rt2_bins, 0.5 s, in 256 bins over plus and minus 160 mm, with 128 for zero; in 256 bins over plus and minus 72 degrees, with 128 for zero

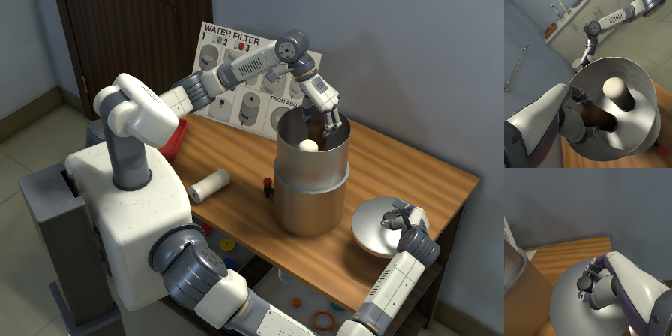R 637 -164 134, -9 76 -64, 99 12 0, 27, tips 15 25 124, 24 68 125, 6 66 125, -10 43 56, -22 41 51. L 582 92 280, 0 1 -100, -31 95 1, 43, tips 15 -18 124, 24 -76 125, 6 -76 125, -10 -40 63, -21 -39 57. Camera -209 -939 1370, 36 63 -69, 86 -51 -2

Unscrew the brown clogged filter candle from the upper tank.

0 128 128 128 128 128 128 224 128 128 128 128 128 128 128 128 128 128 128 128 128 128 128 128 128 128 127 128 174 181 128 127 128 128 130 128 128 129 128 128 127 125 127 128 126
